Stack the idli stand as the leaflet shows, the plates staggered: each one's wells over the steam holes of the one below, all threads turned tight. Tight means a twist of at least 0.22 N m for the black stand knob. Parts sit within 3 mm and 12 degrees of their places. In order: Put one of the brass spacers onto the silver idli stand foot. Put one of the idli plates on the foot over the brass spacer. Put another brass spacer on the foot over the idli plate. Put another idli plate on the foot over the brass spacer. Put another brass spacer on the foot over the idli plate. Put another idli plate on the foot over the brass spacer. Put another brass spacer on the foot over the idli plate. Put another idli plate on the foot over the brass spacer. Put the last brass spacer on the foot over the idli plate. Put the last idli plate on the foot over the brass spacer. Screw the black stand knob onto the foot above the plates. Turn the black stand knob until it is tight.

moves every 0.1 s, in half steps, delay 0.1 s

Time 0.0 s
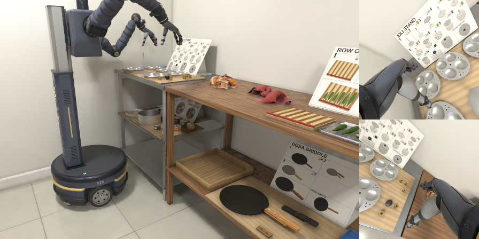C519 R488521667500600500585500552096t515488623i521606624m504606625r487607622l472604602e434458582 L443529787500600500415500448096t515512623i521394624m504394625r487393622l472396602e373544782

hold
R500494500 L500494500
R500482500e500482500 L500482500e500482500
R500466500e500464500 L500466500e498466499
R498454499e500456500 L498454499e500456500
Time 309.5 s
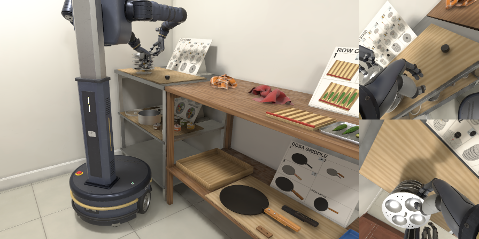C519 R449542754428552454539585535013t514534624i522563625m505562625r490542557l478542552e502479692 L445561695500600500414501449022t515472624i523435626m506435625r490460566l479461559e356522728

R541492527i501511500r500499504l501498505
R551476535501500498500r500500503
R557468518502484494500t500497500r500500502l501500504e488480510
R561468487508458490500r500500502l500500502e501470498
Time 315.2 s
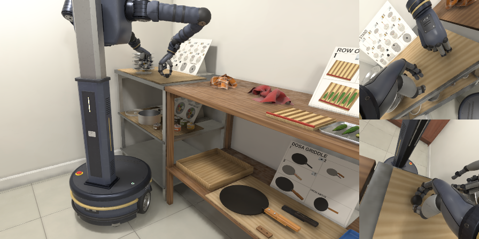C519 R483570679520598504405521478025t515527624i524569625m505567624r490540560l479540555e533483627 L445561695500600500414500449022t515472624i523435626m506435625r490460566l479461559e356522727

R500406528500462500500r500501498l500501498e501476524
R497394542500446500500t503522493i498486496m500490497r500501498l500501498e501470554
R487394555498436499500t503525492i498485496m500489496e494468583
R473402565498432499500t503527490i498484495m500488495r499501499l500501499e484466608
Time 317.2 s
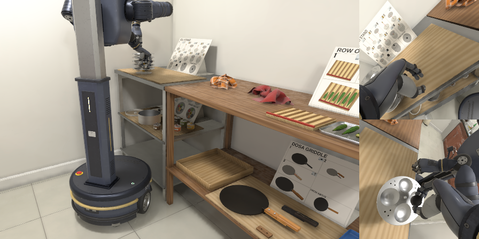C519 R428530741496598520521520404026t515526624i524569625m506567625r490543556l478542551e479469705 L445561695500600500414501449022t515472624i523435626m506435625r490460566l479461559e356522727

Rt502520494
Ri498488497m500492497
R502500501t502521493
R516502504t503522493i499487496m500491497
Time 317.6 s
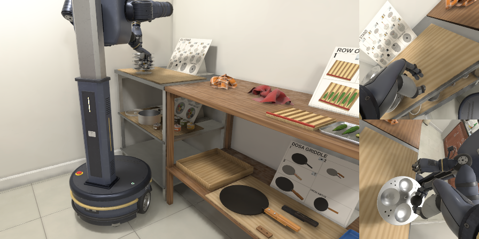C519 R428530741496598520521520404026t515526624i523569625m506567625r490543556l478542551e480469705 L445561695500600500414501449022t515472624i523435626m506435625r490460566l479461559e356522727

R528504506
R528506506i498486496
R522510504
R512514502
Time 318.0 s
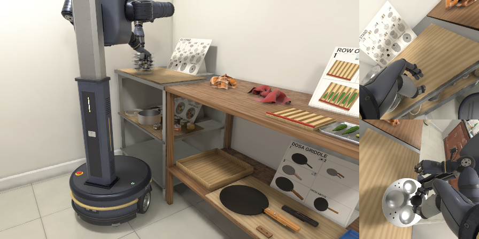C519 R433531742495598520521521404026t515527624i524568625m506567625r490543556l478542551e482470704 L445561695500600500414500449022t515472624i523435626m506435625r490460566l479461559e356522727

R504516501
R500516500
R498516499
R498516499
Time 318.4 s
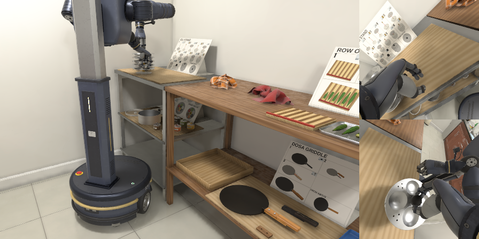C519 R434534743496598520521520404026t515527624i523569625m506567625r490543556l478542551e483472704 L445561695500600500414501449022t515472624i523435626m506435625r490460566l479461559e356522727

R500516500
R500510500
hold
Rt502526491i498485496m500490496
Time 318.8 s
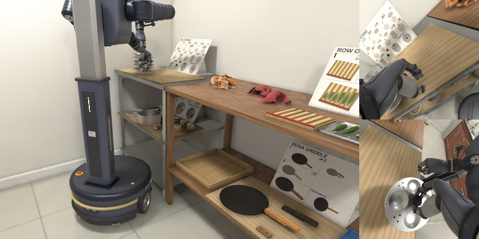C519 R434537743496598520521520404026t515526624i523568625m506566625r490543556l478542551e483474704 L445561695500600500414501449022t515472624i523435626m506435625r490460566l479461559e356522727

Rt503529489i498484495m499488495
R500502500502504501500t503532488i498482495m499487495
R498502499502524501500t503531488e508496497
R497502501500550500500
R497504503500576500500t504530489i498483495m500489496
